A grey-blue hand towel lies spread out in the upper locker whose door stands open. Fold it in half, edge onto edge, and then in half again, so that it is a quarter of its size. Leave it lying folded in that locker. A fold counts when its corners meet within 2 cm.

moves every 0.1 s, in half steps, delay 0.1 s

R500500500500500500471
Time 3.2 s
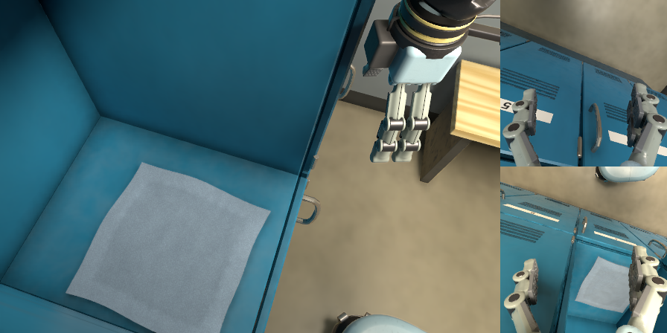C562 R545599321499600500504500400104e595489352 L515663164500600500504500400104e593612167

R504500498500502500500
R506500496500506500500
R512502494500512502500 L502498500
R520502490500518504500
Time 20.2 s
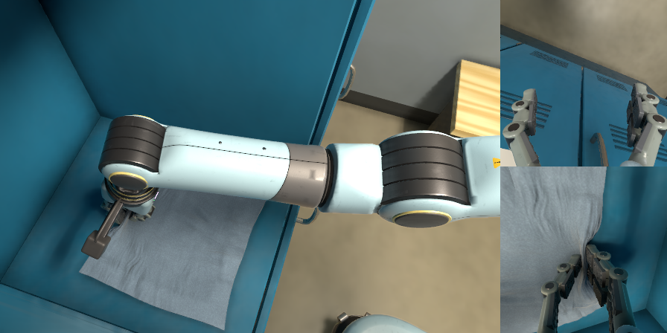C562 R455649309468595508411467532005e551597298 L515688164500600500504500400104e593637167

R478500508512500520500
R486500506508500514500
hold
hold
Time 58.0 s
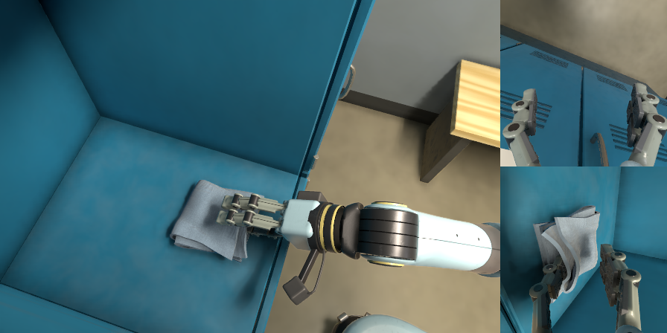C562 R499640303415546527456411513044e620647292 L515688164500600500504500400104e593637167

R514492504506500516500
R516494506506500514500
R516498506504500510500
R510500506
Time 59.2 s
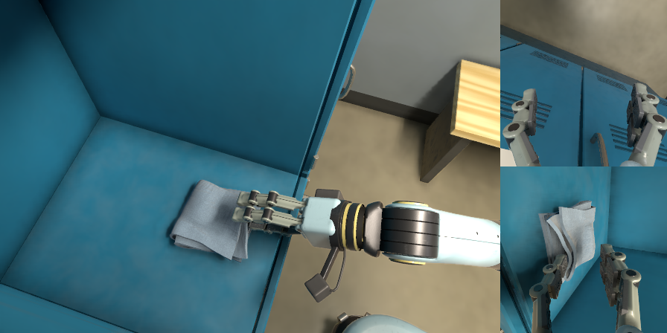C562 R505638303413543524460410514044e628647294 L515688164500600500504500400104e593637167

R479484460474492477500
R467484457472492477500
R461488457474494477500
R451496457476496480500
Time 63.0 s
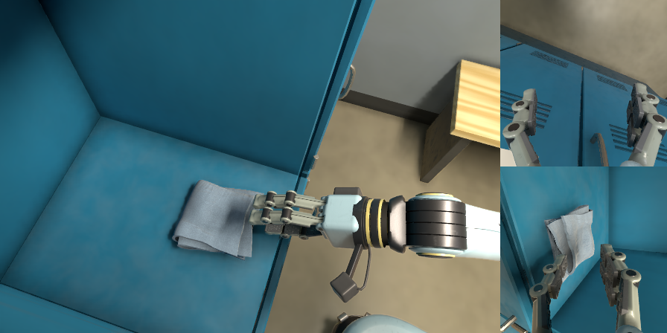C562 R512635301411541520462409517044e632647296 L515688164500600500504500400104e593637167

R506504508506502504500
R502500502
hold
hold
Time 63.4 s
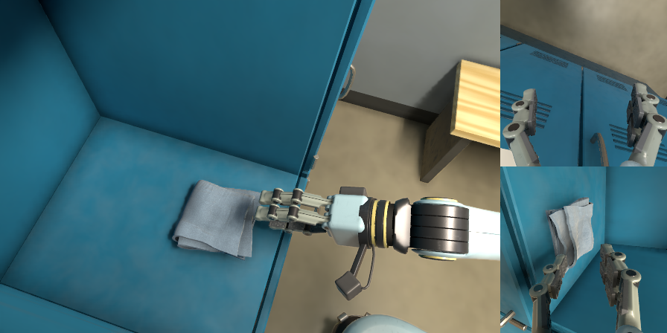C562 R513635303410538523465407514044e637647296 L515688164500600500504500400104e593637167

R498502500500498498476
R492506500500496494500
R484508500500490486500
R478512498500486480500
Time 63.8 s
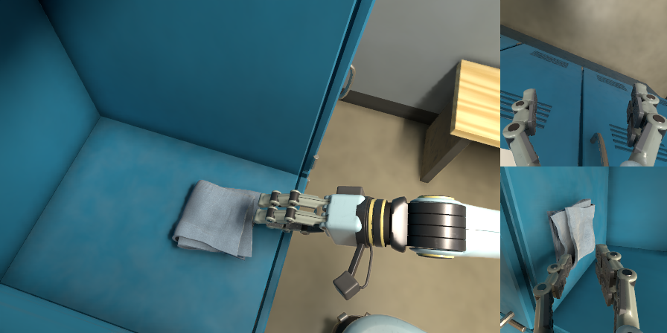C562 R512636303411540521462409513026e636647297 L515688164500600500504500400104e593637167

R476514498500484478500
R476514498500484478500
R480512498500486482500
R486510498500490488500
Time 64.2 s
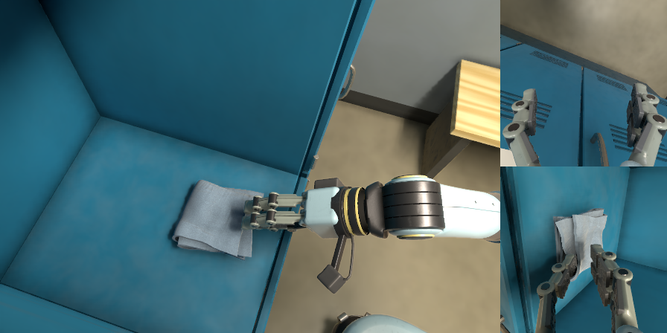C562 R506639302416554512447416507020e625646305 L515688164500600500504500400104e593637167

R490510500500494490500
R492512500500496492500
hold
hold
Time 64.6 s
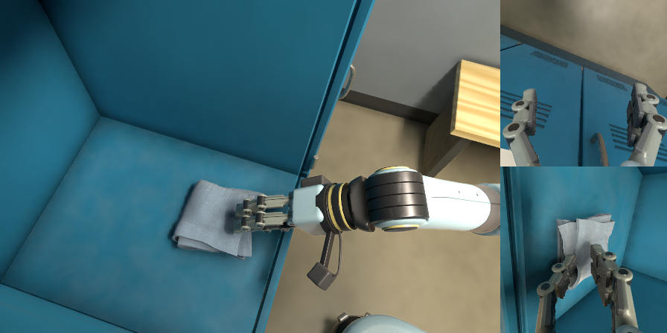C562 R504642302420559508441419504020e620645308 L515688164500600500504500400104e593637167

hold
hold
R504500500
R506500500500500502500
R508500500
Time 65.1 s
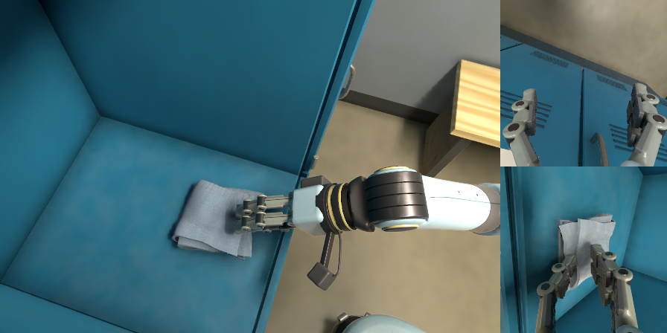C562 R504642302420559508441419504020e620645308 L514688164500600500504500400104e593637167

R510500500500500502500
R506500500500500502500
hold
hold
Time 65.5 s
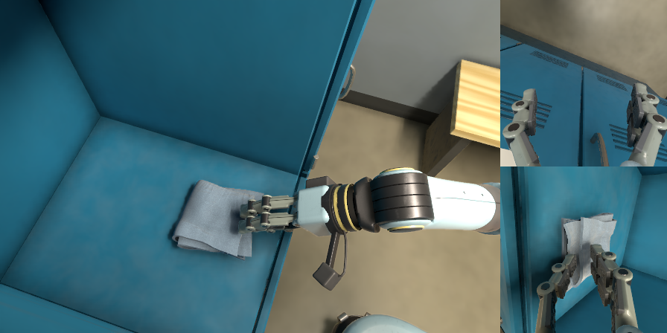C562 R506642302419558508442418504020e623645308 L515688164500600500504500400104e593637167

R500500498500502496500
R500498496498502492500
R496496494498504486500
R494498492496506478500
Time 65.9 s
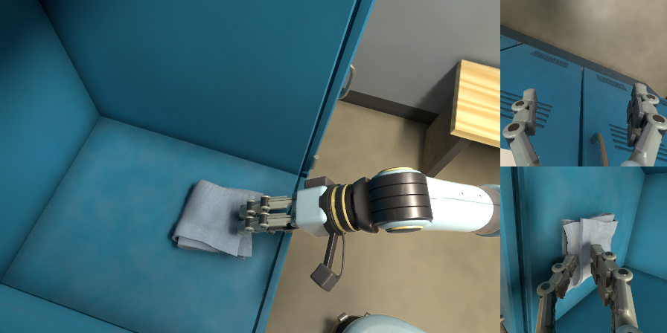C562 R505642302421561509439421506020e621645307 L515688164500600500504500400104e593637167

R492498490497508472500
R494500490497508468500
R496502492495508468500
R496506496495508468500
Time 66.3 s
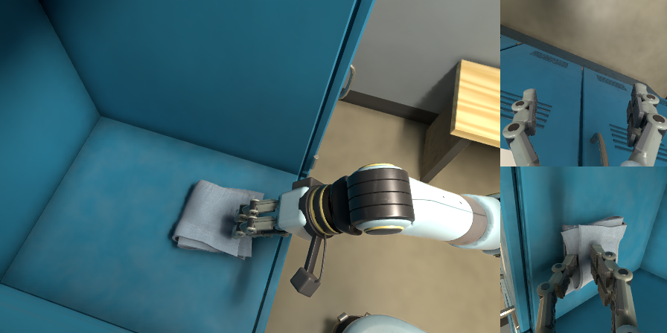C562 R504643300436576511425435512020e608644301 L515688164500600500504500400104e593637167

R492506498495506472500
R490504500496504478500
R490502500496504486500
R492500500498502490500
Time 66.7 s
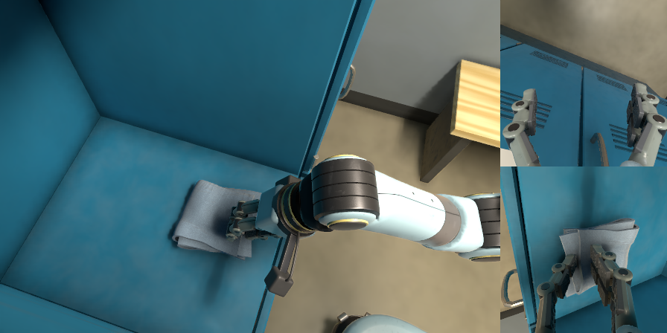C562 R502644300452587511415451517020e596640299 L514688164500600500504500400104e593637167

hold
hold
hold
hold
R500500502498500498500
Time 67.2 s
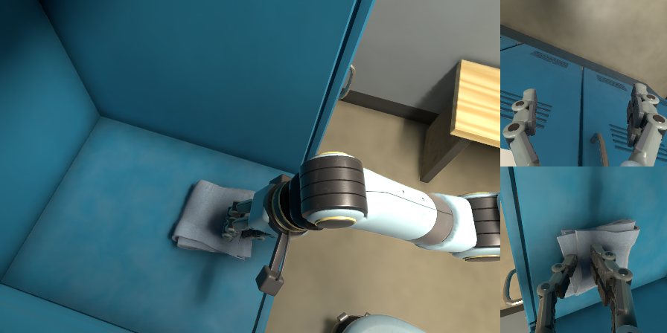C562 R501644300455588511413453518020e593638298 L515688164500600500504500400104e593637167

R500502502498500494500
R498502502498500488500
R496502500496500486500
R498502500496500486500
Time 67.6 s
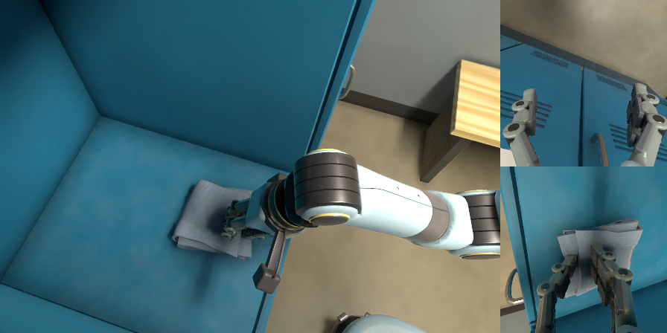C562 R501645300459591510411458519020e590637299 L515688164500600500504500400104e593637167

R500500500498500490500
hold
hold
hold
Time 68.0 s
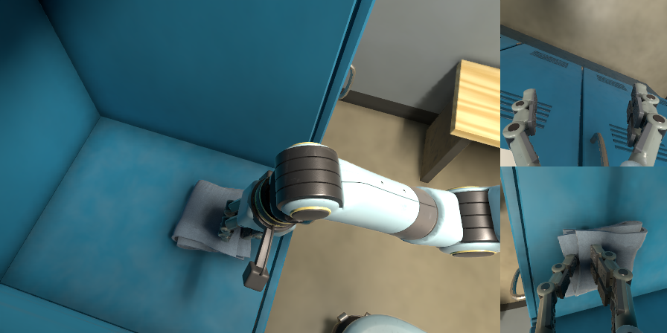C562 R500645300466594508408465519020e587635299 L515688164500600500504500400104e593637167

R500502500
hold
R500502500
hold
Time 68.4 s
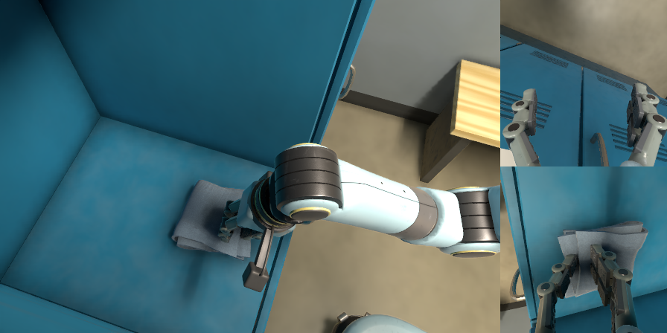C562 R500646300465593508409465519020e587635299 L515688164500600500504500400104e593637167

hold
hold
R502500500
R502502500
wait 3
R500502500
hold
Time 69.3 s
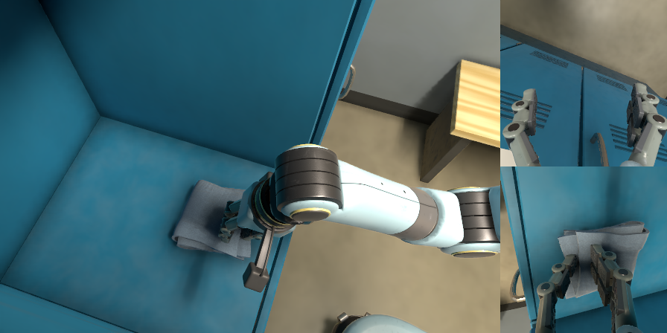C562 R500646300465593508409464519020e587636299 L515688164500600500504500400104e593637167

R500502500
hold
hold
R504502500500500500490
R508504498500500500490
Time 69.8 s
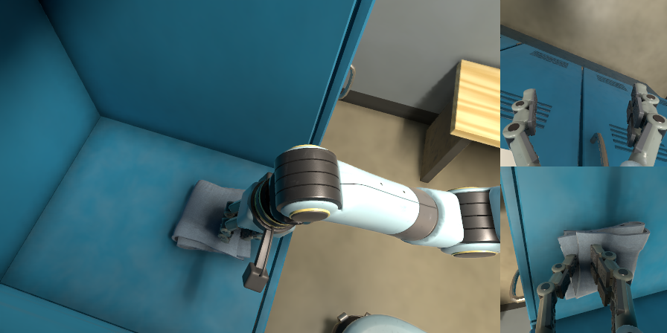C562 R500646300465593508409464519020e587636299 L515688164500600500504500400104e593637167

R510504498500500500490
R508502498500500500494
R506502500500500500495
hold
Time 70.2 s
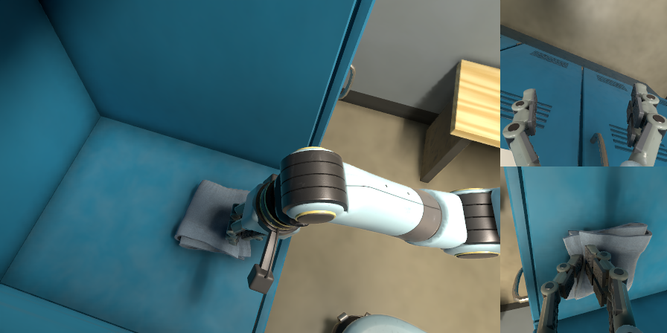C562 R502647300465593508409464519004e589636299 L515688164500600500504500400104e593637167

hold
hold
hold
R502502500500500500490
hold
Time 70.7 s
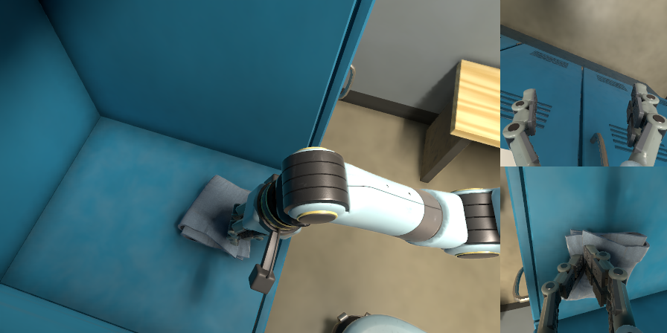C562 R502647300465593508409464519003e589637299 L515688164500600500504500400104e593637167

hold
hold
R500502500500500502500
R502502500502500508500
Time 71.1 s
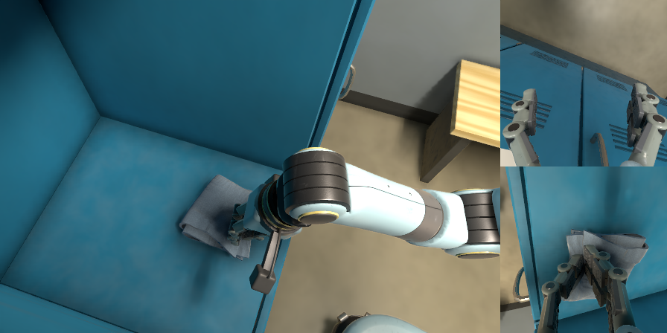C562 R502647300465593508409464519003e589637299 L515688164500600500504500400104e593637167

R502502500504500516500
R502502500506498524500
R502502500505498530500
R504502500507498534500
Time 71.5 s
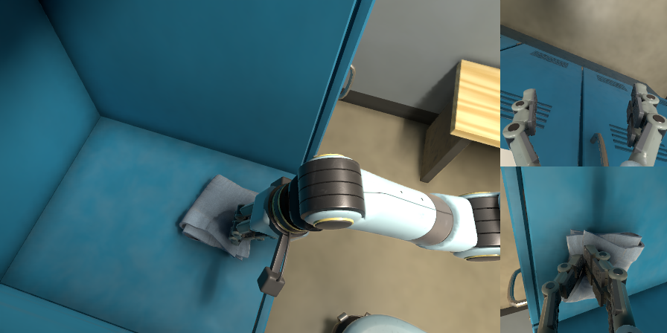C562 R502647300455589510413454518003e595639298 L515688164500600500504500400104e593637167

R504500500507498536500
R504500500507498536500
R504500500507498536500
R504500502507496536500
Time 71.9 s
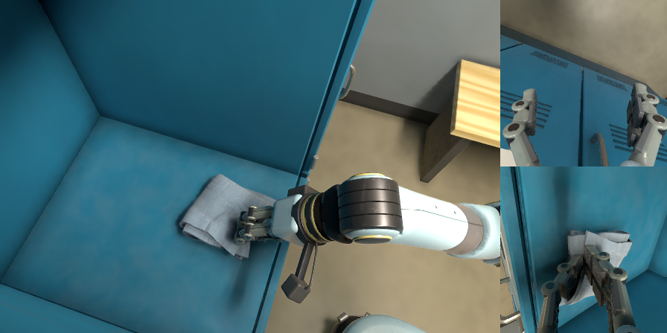C562 R503646299435574513427433513003e609644297 L515688164500600500504500400104e593637167

R504500502505496534500
R504500500505498532500
R502500500504500524500
R502500500502500514500
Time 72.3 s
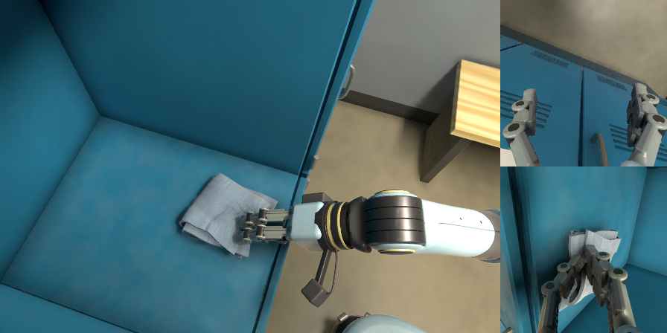C562 R504646299418556514445417508003e623647297 L515688164500600500504500400104e593637167

R500500500502498506500
R500500500
hold
hold
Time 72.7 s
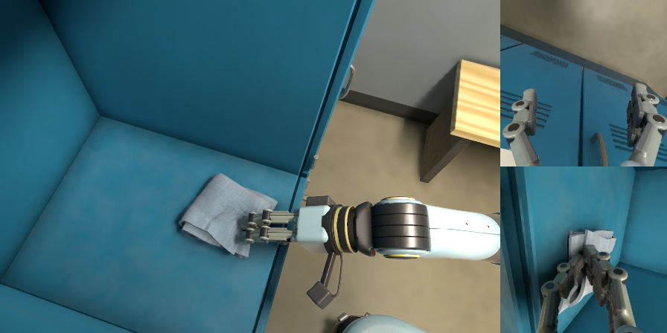C562 R504646299415551514450414507003e627647297 L515688164500600500504500400104e593637167

R502494500500500504500
R504488500500498506500
R510488500502494510500
R516492498502490514500
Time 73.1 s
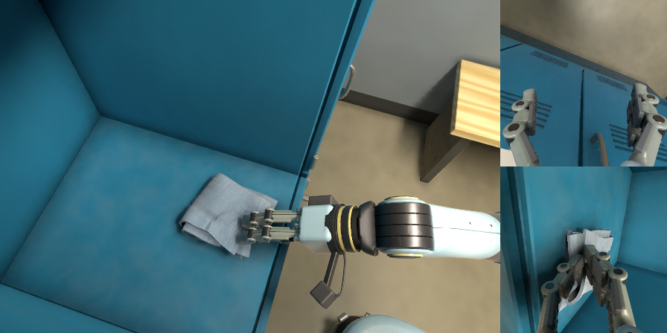C562 R505644299413548513452412506003e628647297 L515688164500600500504500400104e593637167

R518496498502492512500
R514498498502494508500
hold
R502500498500498502500
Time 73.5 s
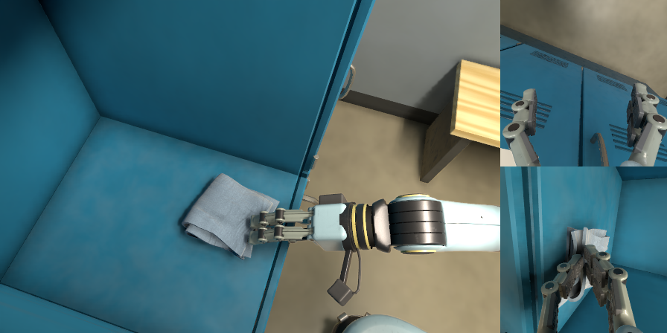C562 R508644298410542509458409503003e634646301 L515688164500600500504500400104e593637167

hold
hold
hold
R502500502504498502500
R504502504506496502500
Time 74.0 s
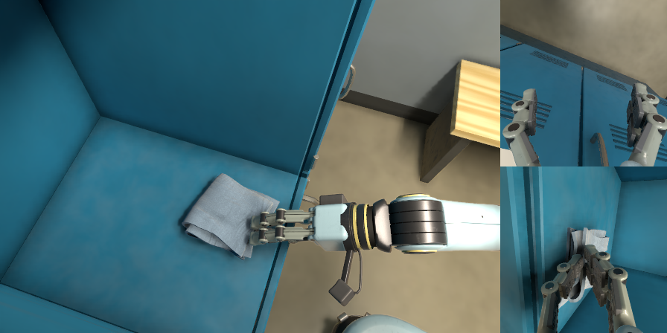C562 R508644298409541509459409503003e635646301 L515688164500600500504500400104e593637167

R506506504510492502500
R506508504512490502500
R504508504510492500500
R502506504508494500500
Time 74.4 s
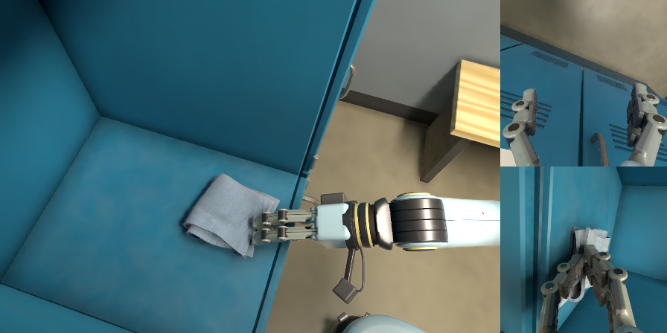C562 R509645299408540507460408495003e637645304 L515688164500600500504500400104e593637167

hold
R502502500
hold
hold
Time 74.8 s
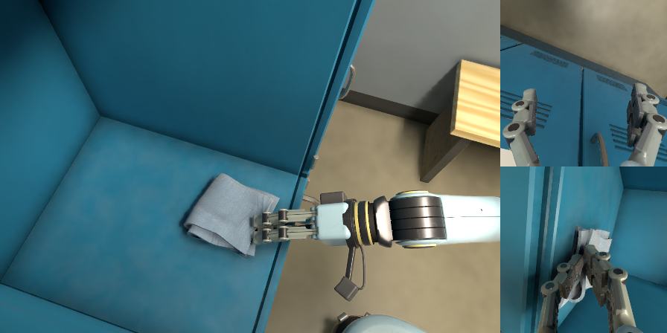C562 R509646299408539506460409491003e638645306 L515688164500600500504500400104e593637167

R498494500500500500518
R496490498
R498490498
R504492498
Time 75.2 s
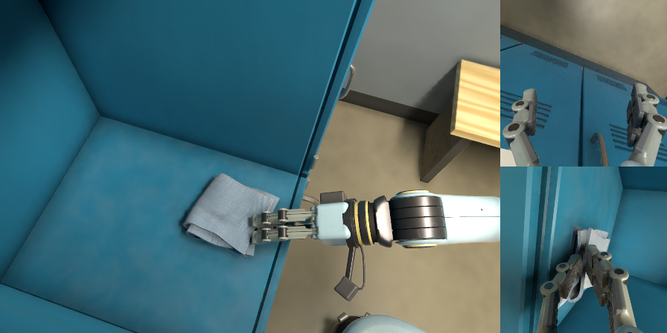C562 R509645299408539506460409491011e637645306 L515688164500600500504500400104e593637167

R514492498496502500500
R522492498494502500500
R524488498492504500500
R524484498490506498500
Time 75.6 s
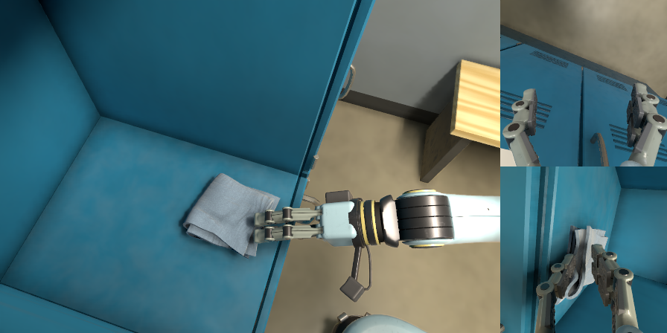C562 R512643299408540506460409493022e639645306 L515688164500600500504500400104e593637167

R520484498490504498500
R514488500492502498500
R508494500496502500500
hold
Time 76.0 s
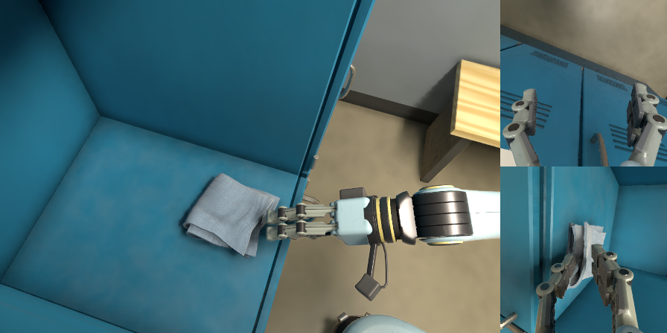C562 R516640299409541506459409500022e642644308 L515688164500600500504500400104e593637167

hold
hold
R500490500500500500540
R498478498500500502540
